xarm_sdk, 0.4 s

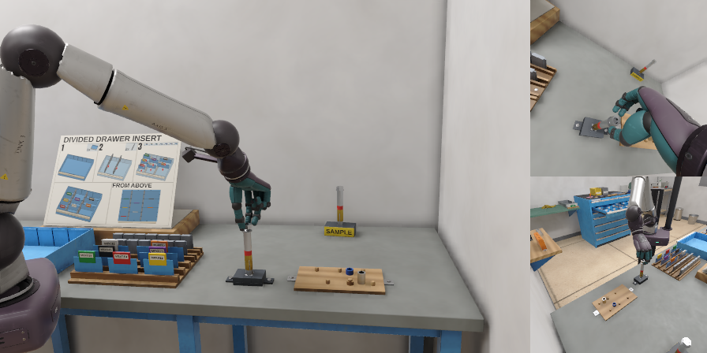R 569 36 148, -1 -2 -100, 75 66 -2, 28, tips 15 25 124, 24 68 125, 7 68 125, -10 40 66, -22 39 60. Base. Camera 247 -913 473, 36 91 -21, 93 -37 -4
arm.set_servo_cartesian([569.0, 36.2, 148.1, -179.1, 0.5, 131.1])
arm.set_gripper_position(244)
arm.move_thumb(15.1, 25.3, 124.2)
arm.move_index(24.0, 68.1, 125.4)
arm.move_middle(6.6, 67.7, 125.0)
arm.move_ring(-9.8, 40.1, 65.9)
arm.move_little(-21.5, 38.8, 59.5)
base.move(0.0, 0.0, 0.0)

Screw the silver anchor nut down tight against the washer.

arm.set_servo_cartesian([567.6, 33.8, 146.6, -179.8, -0.1, 187.3])
arm.set_gripper_position(188)
arm.move_thumb(15.1, 29.3, 124.2)
arm.move_index(24.0, 63.6, 125.4)
arm.move_middle(6.6, 63.7, 125.0)
arm.move_ring(-9.9, 40.1, 65.7)
arm.move_little(-21.1, 39.3, 59.2)
base.move(-0.1, 0.3, 0.0)
